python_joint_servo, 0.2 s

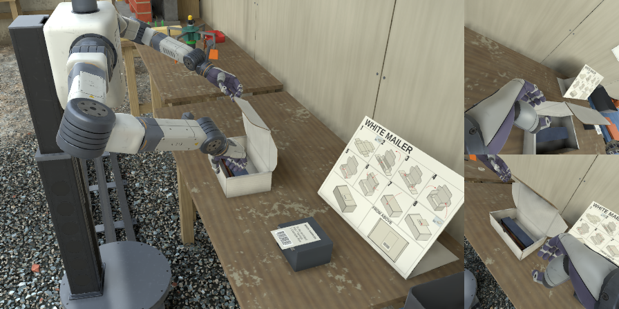R joints -3 90 -22 121 101 -29 -10, 408 -297 178, -9 27 -96, 85 52 7, 32, tips 15 23 124, 20 70 126, 4 70 126, -12 71 121, -28 73 109. L joints 39 65 -64 118 48 -17 109, 513 127 225, 9 -94 -32, -94 -19 30, 32, tips 15 -23 124, 21 -70 125, 4 -71 126, -12 -71 122, -27 -73 109. Torso joints 762. Base. Camera 227 -1377 883, 16 84 -52, 98 -18 1
right.servo_j([-0.046, 1.570, -0.390, 2.113, 1.765, -0.504, -0.179])
right.gripper.move(0.032)
right.move_thumb(0.015, 0.023, 0.124)
right.move_index(0.020, 0.070, 0.126)
right.move_middle(0.004, 0.070, 0.126)
right.move_ring(-0.012, 0.071, 0.121)
right.move_little(-0.028, 0.073, 0.109)
left.servo_j([0.686, 1.131, -1.111, 2.053, 0.844, -0.305, 1.898])
left.gripper.move(0.032)
left.move_thumb(0.015, -0.023, 0.124)
left.move_index(0.021, -0.070, 0.125)
left.move_middle(0.004, -0.071, 0.126)
left.move_ring(-0.012, -0.071, 0.122)
left.move_little(-0.027, -0.073, 0.109)
torso.move(0.762)
base.move(0.000, 0.000, 0.000)

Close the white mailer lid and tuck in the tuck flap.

right.servo_j([0.251, 1.254, -0.379, 1.930, 1.692, -0.910, -0.042])
right.move_thumb(0.015, 0.024, 0.124)
right.move_middle(0.004, 0.071, 0.126)
right.move_ring(-0.012, 0.070, 0.121)
left.servo_j([0.980, 1.121, -1.345, 1.978, 1.178, -0.330, 1.502])
left.gripper.move(0.033)
left.move_index(0.021, -0.069, 0.125)
left.move_middle(0.004, -0.072, 0.126)
